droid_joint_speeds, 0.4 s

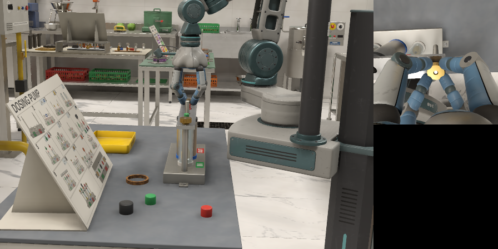R joints 38 -83 -15 138 0 57 152, 351 52 179, 0 0 -100, -32 -95 0, 24, tips 0 -21 157, 21 0 157, 0 22 158, -21 0 158. Torso joints 593. Base. Camera -407 1343 463, 49 -84 -24, -86 -51 3

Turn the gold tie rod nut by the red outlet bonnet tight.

[0.00, 0.02, 0.00, 0.00, -0.02, 0.00, 0.10, 0.87, 0.000, -0.034, 0.015, 0.048, 0.000, 0.023, 0.000, 0.052, 0.025, -0.048, -0.003, 0.023, 0.000, 0.000, 0.000, 0.000]
